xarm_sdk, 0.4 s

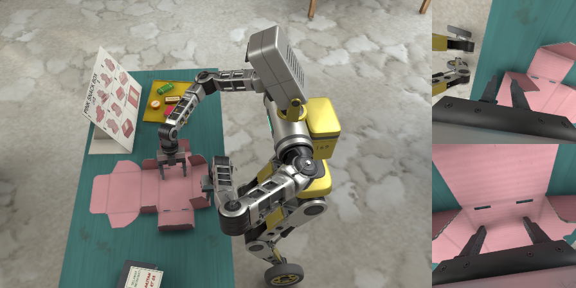R 481 -32 17, -2 32 -95, -100 -6 0, 79. L 331 125 69, 15 1 -99, 99 6 15, 30. Base. Camera 386 942 1422, -5 -62 -78, -100 10 -1
right.set_servo_cartesian([480.7, -31.5, 17.4, -179.8, 18.6, -86.4])
right.set_gripper_position(613)
left.set_servo_cartesian([331.2, 124.8, 68.9, 171.2, -0.3, 93.6])
left.set_gripper_position(228)
base.move(0.0, 0.0, 0.0)

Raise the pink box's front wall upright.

right.set_servo_cartesian([476.8, -31.8, 3.2, -179.9, 18.2, -86.0])
right.set_gripper_position(617)
left.set_servo_cartesian([374.5, 127.2, 75.3, 163.0, 0.0, 93.8])
left.set_gripper_position(232)
base.move(0.0, -0.1, 0.0)
